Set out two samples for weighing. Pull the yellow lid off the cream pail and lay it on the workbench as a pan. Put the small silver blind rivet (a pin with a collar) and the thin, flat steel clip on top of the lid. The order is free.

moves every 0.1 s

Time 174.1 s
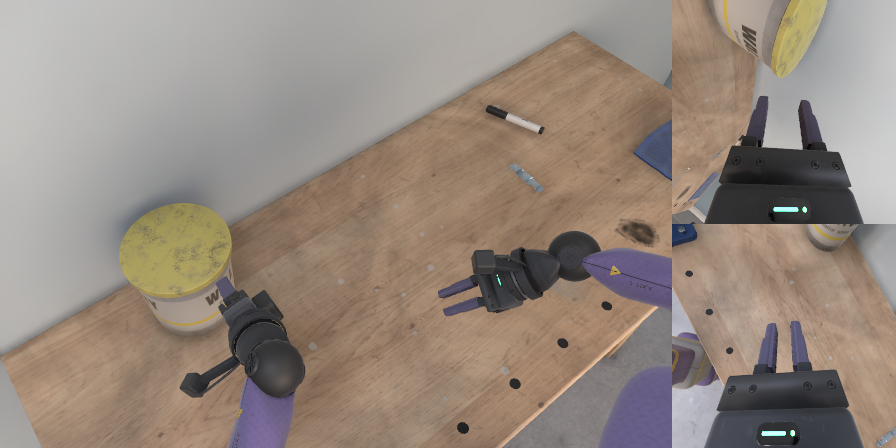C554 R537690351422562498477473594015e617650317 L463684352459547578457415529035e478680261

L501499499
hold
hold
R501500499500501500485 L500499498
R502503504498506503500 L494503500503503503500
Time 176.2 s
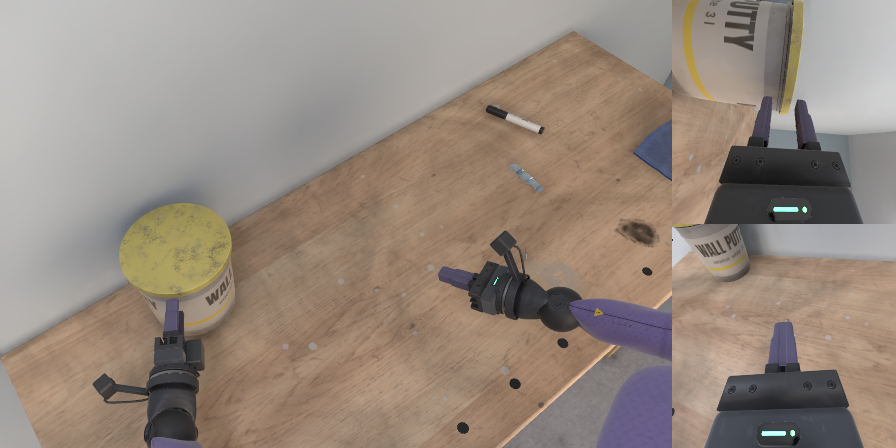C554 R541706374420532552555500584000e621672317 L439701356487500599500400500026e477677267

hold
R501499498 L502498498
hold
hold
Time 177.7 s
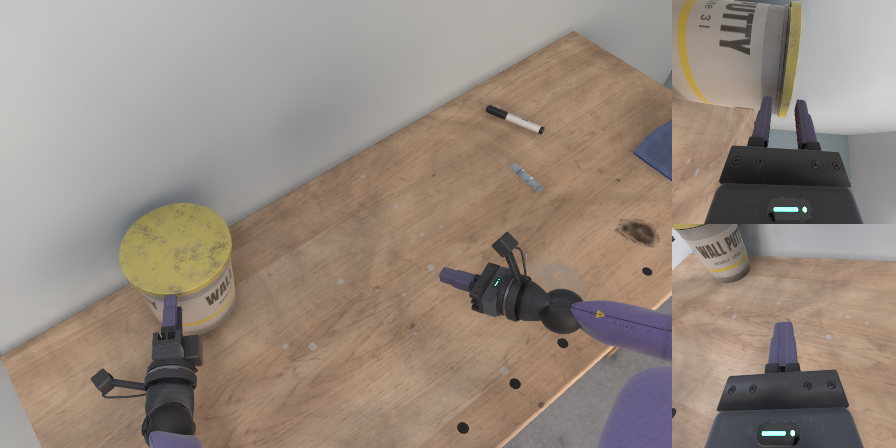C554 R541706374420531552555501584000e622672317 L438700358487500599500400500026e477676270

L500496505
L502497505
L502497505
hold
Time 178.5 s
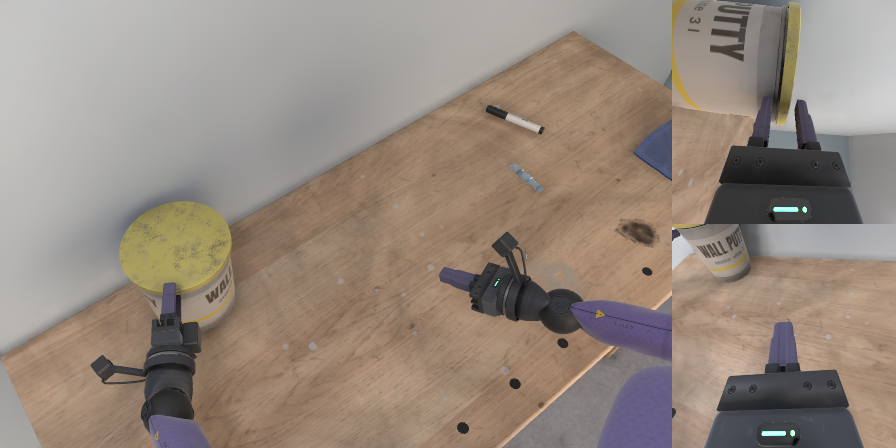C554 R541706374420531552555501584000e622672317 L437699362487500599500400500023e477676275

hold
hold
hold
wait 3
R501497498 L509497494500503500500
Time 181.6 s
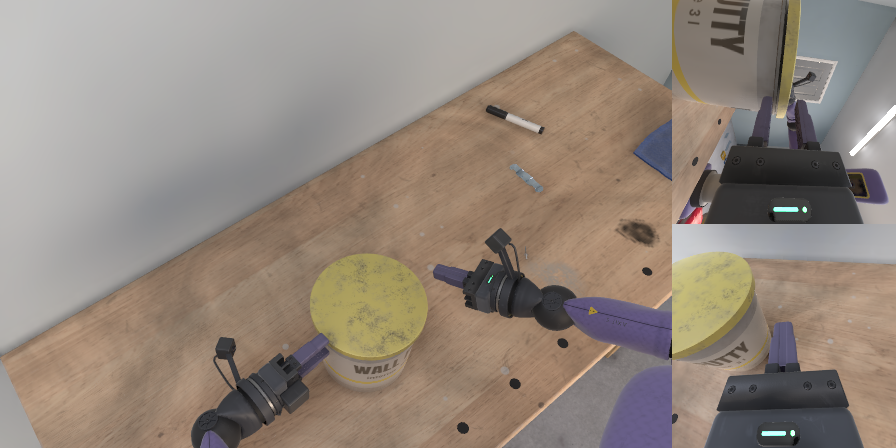C554 R538705374420531552555501584000e618671317 L495699340574501568500400500026e479681257

R482499501 L496518494501500499514e503511507
R490499500 L500520498504500496500
L503516500507500493500
L505510500505500495500
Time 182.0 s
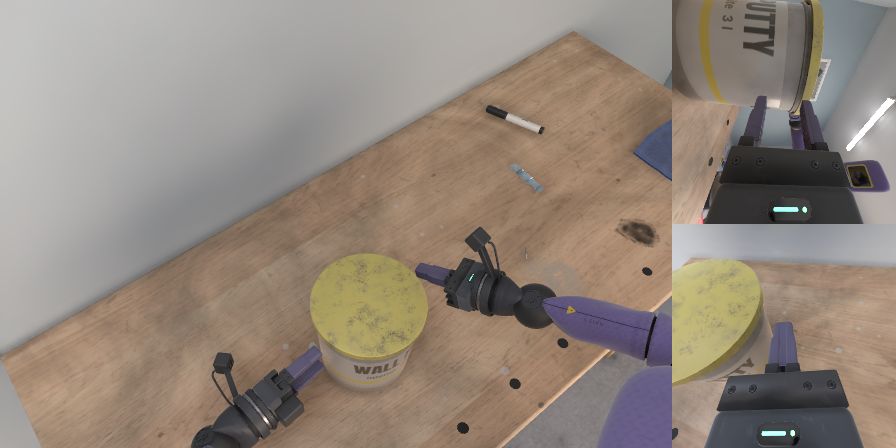C554 R532705375420531552555501584000e612672317 L493708339573492568494400495040e482688260

R502498498 L504506499
L502502499500500500500
hold
hold
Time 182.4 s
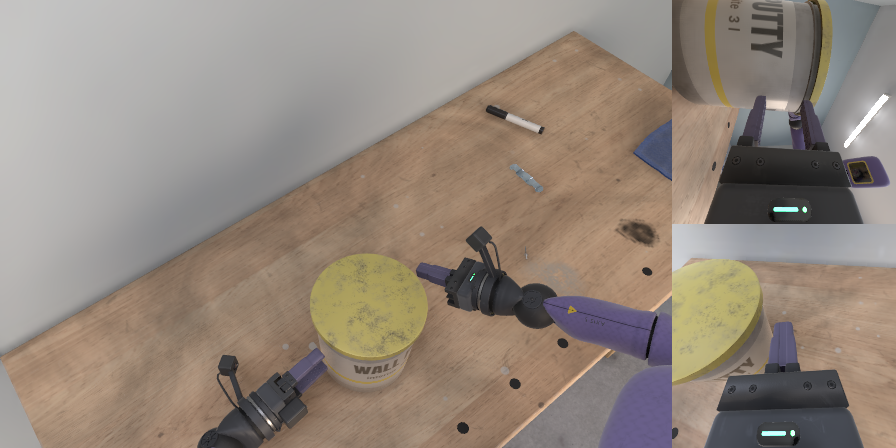C554 R532705375420531552555501584000e612672317 L494709339573490567492401493040e482690261

L501499498
hold
Le494491506
Le490481510
Le490479513
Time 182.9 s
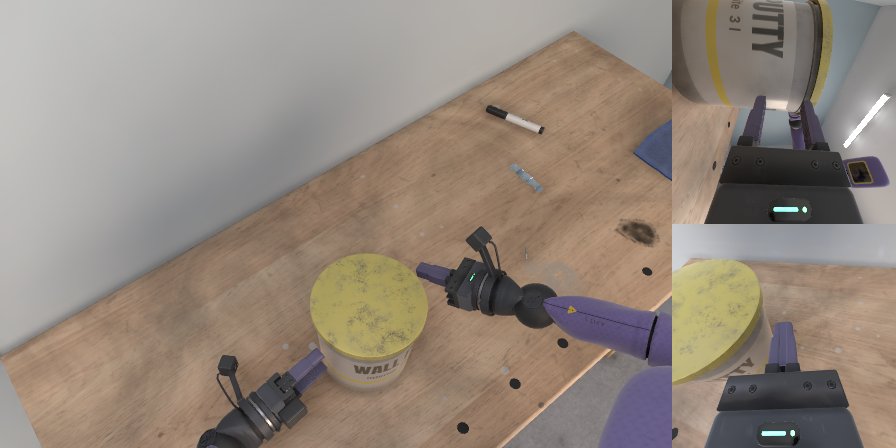C554 R532705375420531552555501584000e612672317 L494710339573490567492401493040e480686263

Le491480516
L501498498e493481516
Le495483516
hold
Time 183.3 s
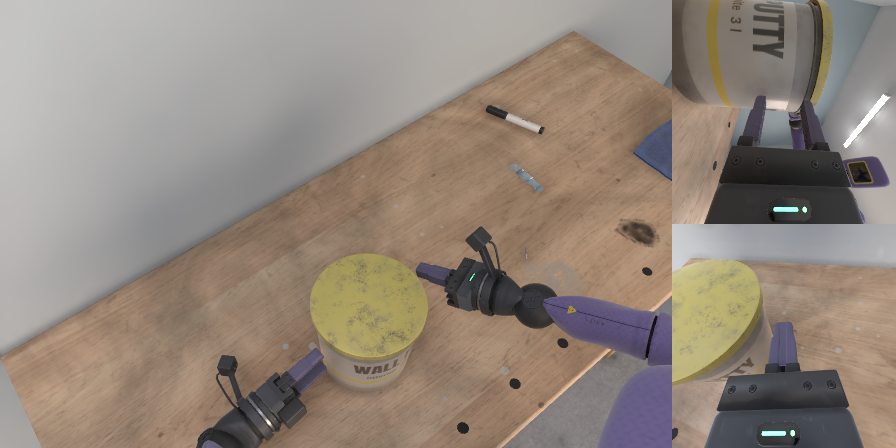C554 R532705375420531552555501584000e612672317 L494710339573490567493400493040e477677269

hold
hold
R494499497 L503497502
R488500496 L504497506
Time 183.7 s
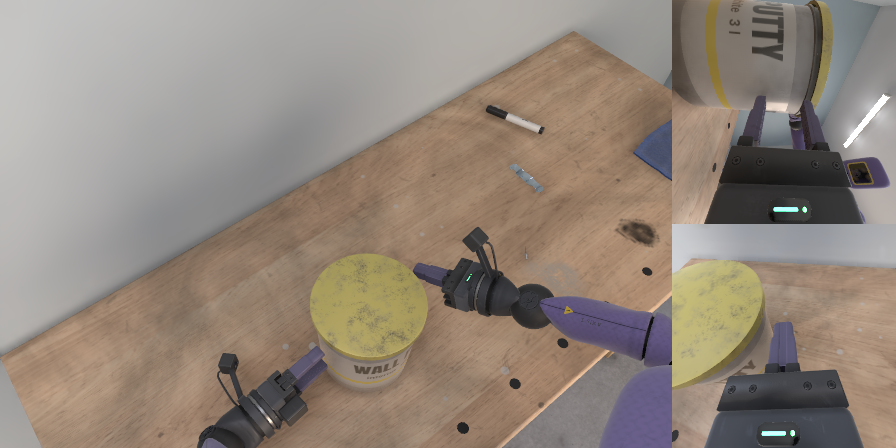C554 R530705375420531552555501584000e611672317 L494710341573490567493401493040e477677269

R488500494 L505497506
R493500492 L507497504
R497499493 L507496502
R498498494 L506496501
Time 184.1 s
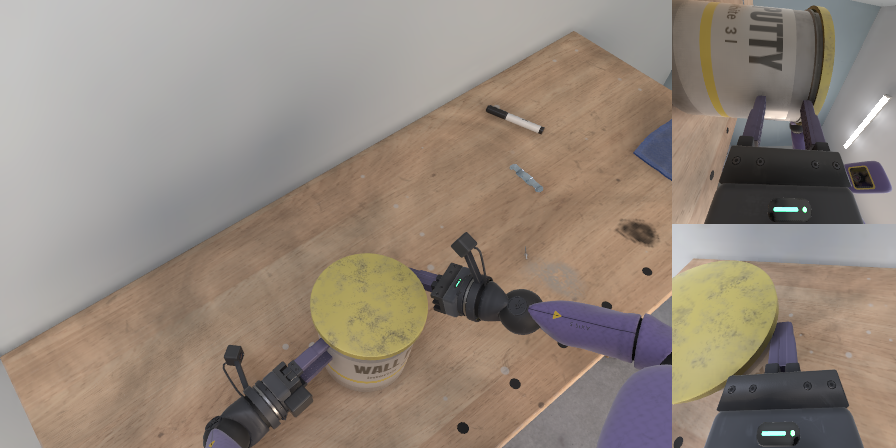C554 R526705373421531552555501584000e608672317 L496709343573490567493400493040e477677271

R497498494 L506495501
R496499493 L506495501501500500519
R495500492 L506497501
L506499501
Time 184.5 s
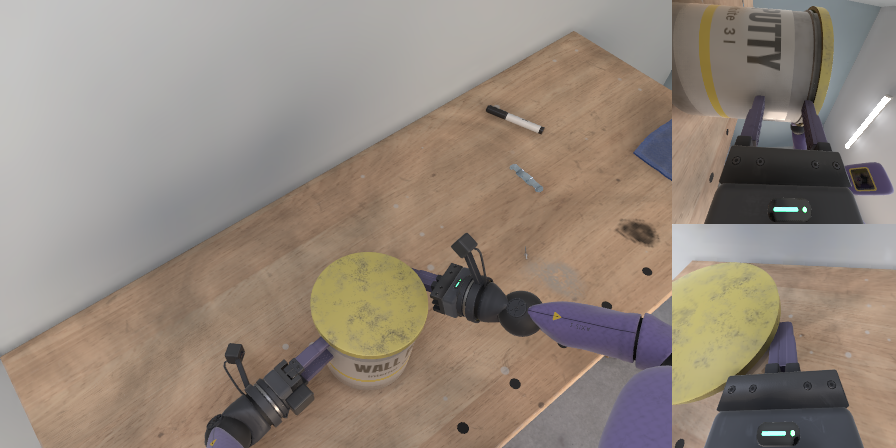C554 R526705373421531553556500583000e608671317 L496709344573490568493400493050e477677271

hold
hold
L506500501500501499500
hold
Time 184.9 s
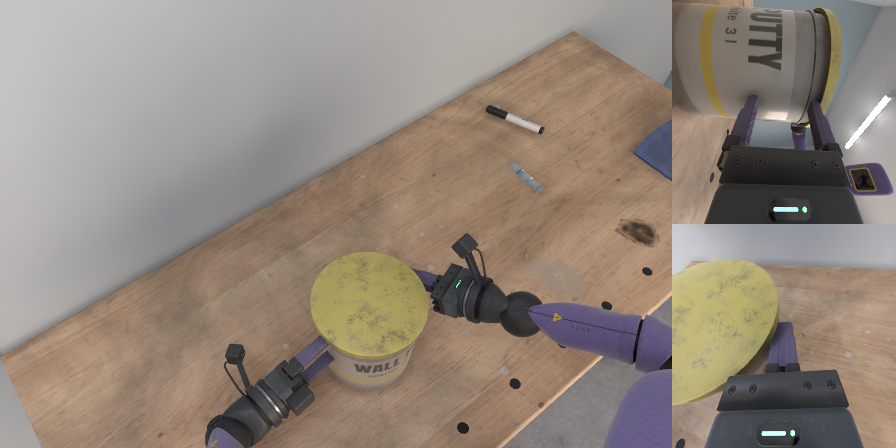C554 R526705373421531553556500583000e607671317 L496709344573490568493400493058e477678271

hold
R499502497 L503501498500501499468
R502502500 L500502496
R502501500500499499500 L497499494
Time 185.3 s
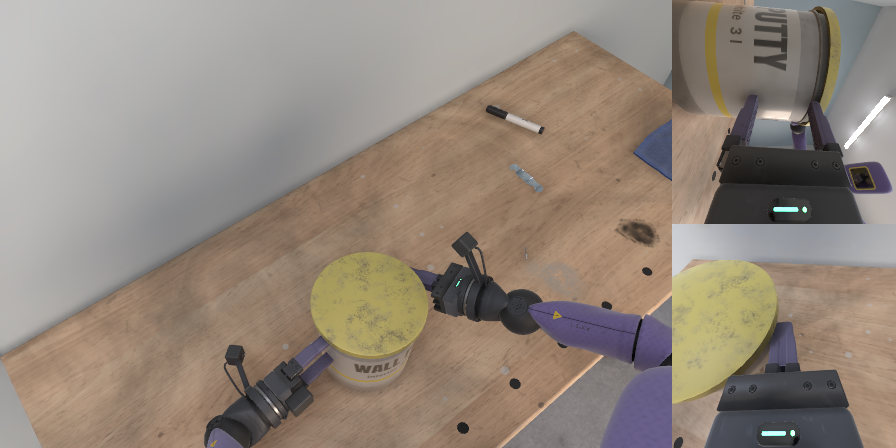C554 R527706374421531552555501583000e607672316 L496710344573490567492401493051e478679271

L494494490500500500500
L495489490498499503500
L500485493496500505500
L502483495495501506500e498490485
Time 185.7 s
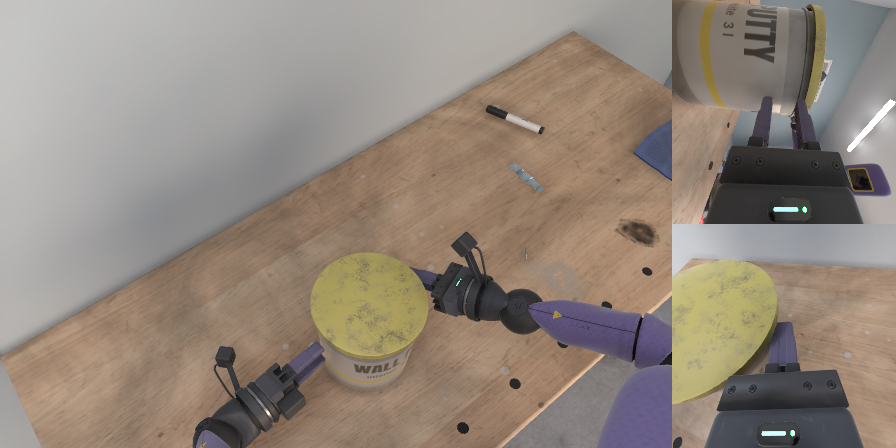C554 R527705373421531552555500583000e608671317 L494706341574497567498400498026e476673269

L501478496e500498482
L501475498e501500486
L505482503500500500500e501502495
L510492507500500501492e501505501
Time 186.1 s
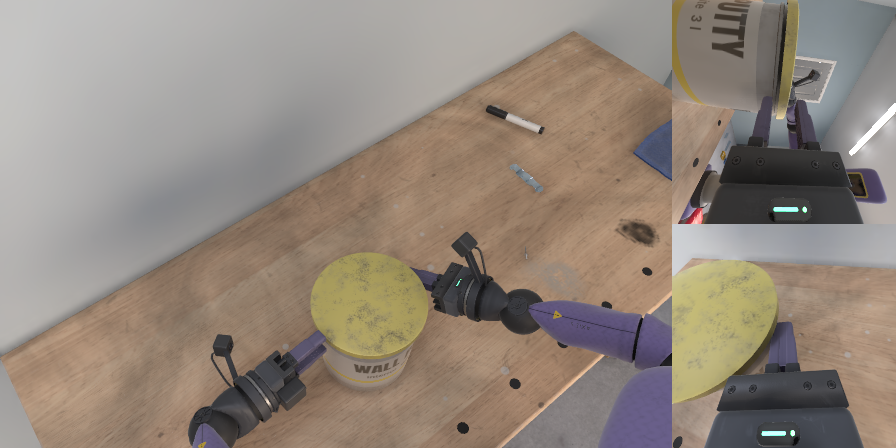C554 R527705373421531552555500584000e608671317 L495699342574500568500400500026e476673262

L510497506499500502500e500503504
L506499503498500503500e500500503
L503499500498500502500
hold
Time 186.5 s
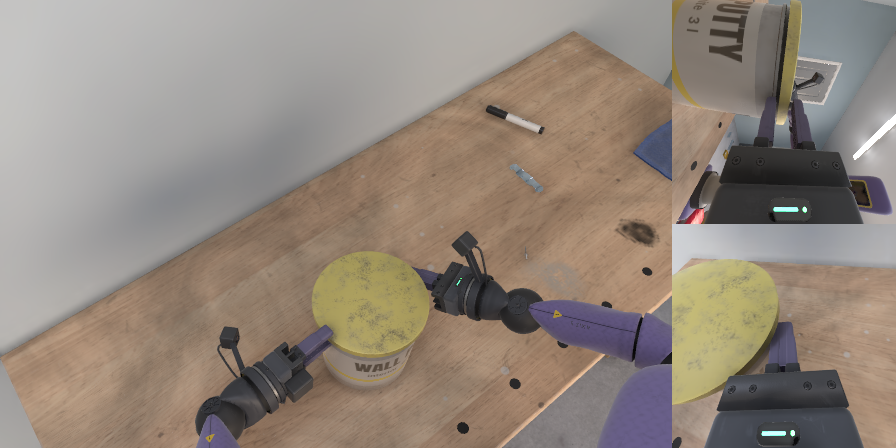C554 R527705374421531552555500583000e608671317 L497699344574504567503400503018e477673262

hold
L502499499500500500482
hold
hold
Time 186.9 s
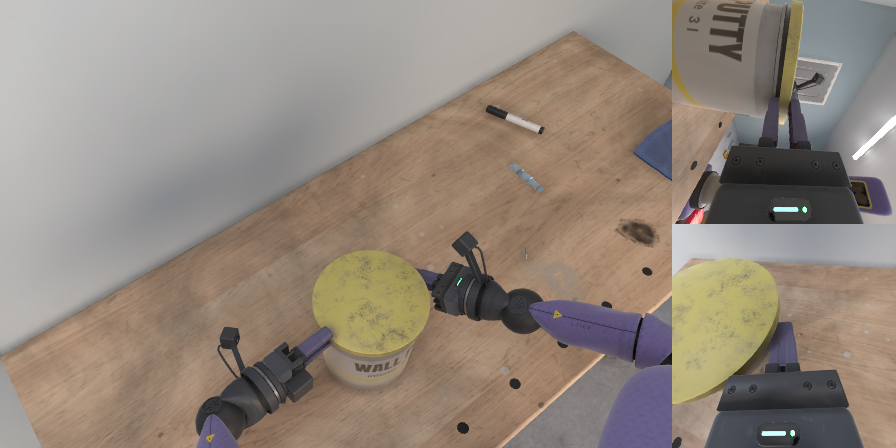C554 R527705374421531552555500583000e608671317 L497699344574504567503400503011e477673262

L502498498501500500500
hold
hold
R516499499 L494499499500497500500
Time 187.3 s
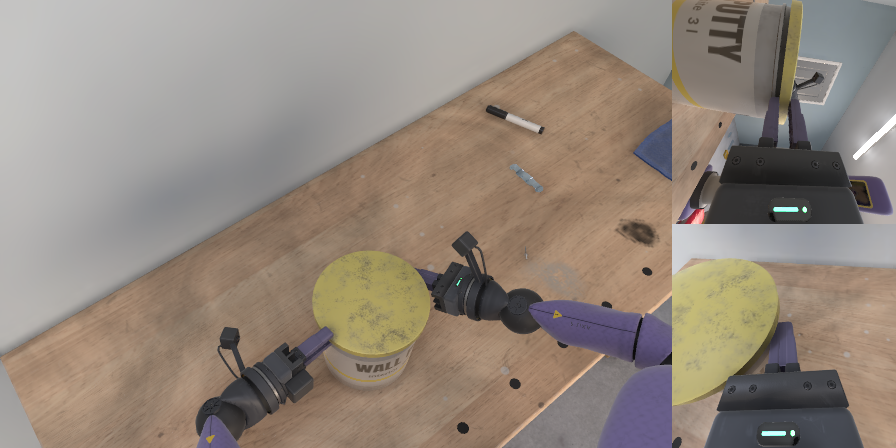C554 R528705373421532552555500583000e608671317 L496699344573504568503400503011e477674262

R532499500 L486499500500493500500e502508496
R542498496 L477498502500488500500e504515493
R542498490 L470498504500485500500e505515493
R526499491 L467499504500484500500e505514495
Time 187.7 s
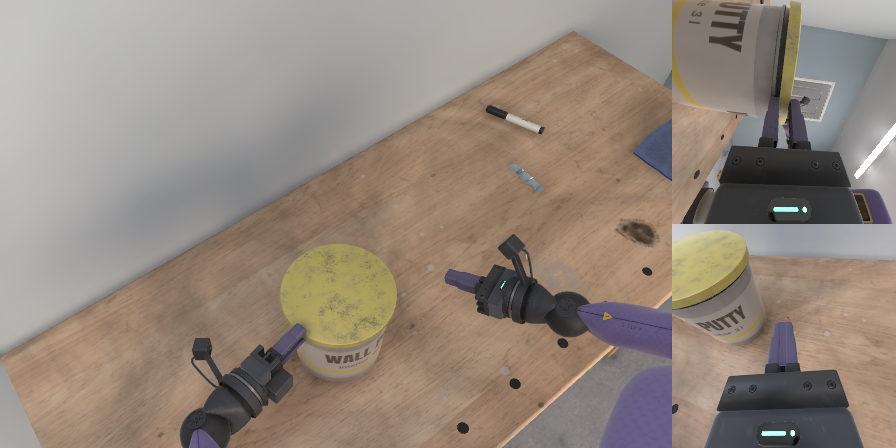C554 R543705372421531552555500583000e624671317 L487699345562504578503400503011e478678258

R509499495 L467499505500484500500e504512498
R501499498 L466500506500484500500e503509501
L467500507500484500500
L469499507500484500500
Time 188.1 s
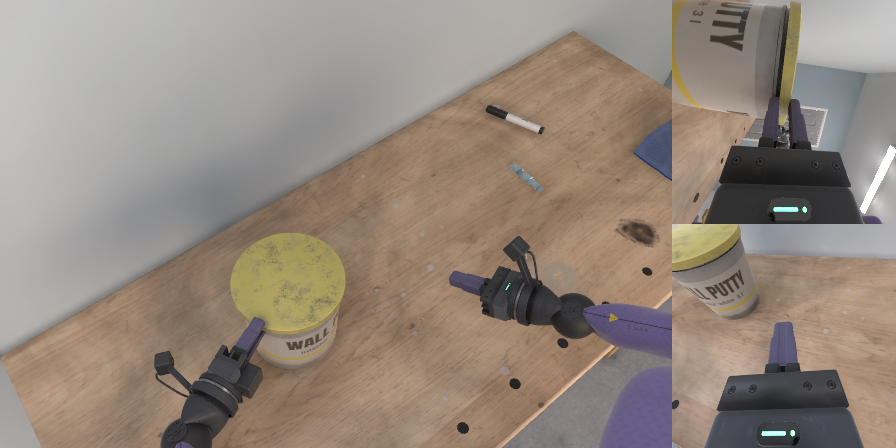C554 R545705372421532552555500583000e626670316 L470699348539504592501400503011e480682258

L470498507500484501500
L469499508500484501500
L469499509500484500500
L470499509500484500500
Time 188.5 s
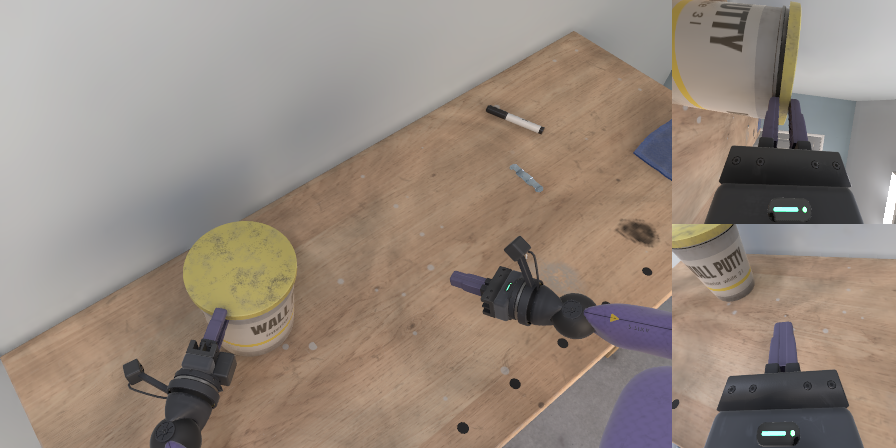C554 R545705371421531552555500583000e626670316 L456699353516504599501400504011e480684260

L470499509499484500500
L470499510499484500500
L471499511500484501500
L476499509500487501500
